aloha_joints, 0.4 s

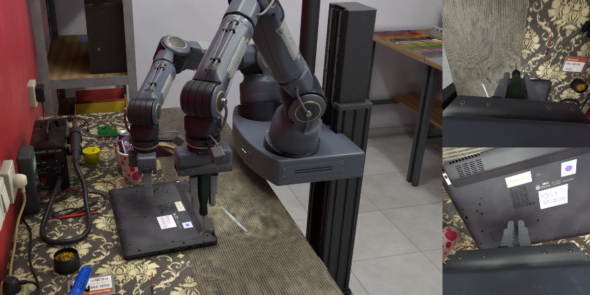R joints -25 87 46 51 -64 78 -108, 484 209 70, -1 0 -100, 7 100 0, 8. L joints -5 31 -60 88 15 60 37, 396 507 195, 0 0 -100, 100 1 0, 26. Torso joints 498. Base. Camera 588 1452 747, -22 -89 -41, -97 23 1
[-0.085, 0.539, -1.051, 1.539, 0.265, 1.048, 0.646, 0.24, -0.429, 1.521, 0.795, 0.885, -1.124, 1.355, -1.887, 0.07, 0.498, 0.000, 0.000, 0.000]

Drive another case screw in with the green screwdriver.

[-0.085, 0.539, -1.051, 1.539, 0.265, 1.049, 0.647, 0.00, -0.433, 1.492, 0.733, 0.917, -1.145, 1.335, -1.685, 0.08, 0.498, 0.000, 0.000, 0.000]
